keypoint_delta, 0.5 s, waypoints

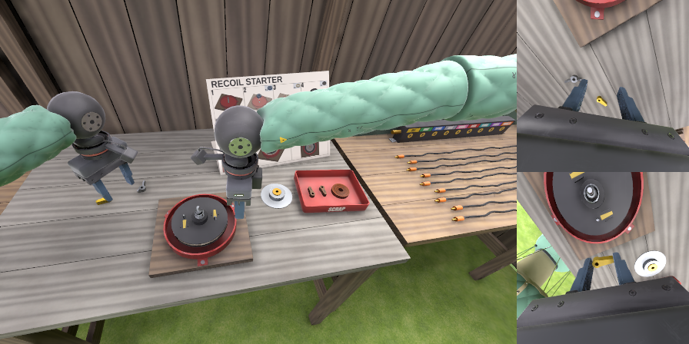R -17 440 329, 0 100 0, -1 0 100, 37. L -330 462 389, 1 100 -1, -48 0 -88, 55. Base. Camera 560, 4 70 71, 100 -6 0

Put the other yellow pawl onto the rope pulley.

R435514514503501538497501464 L418542522471500527525500477 B500500500
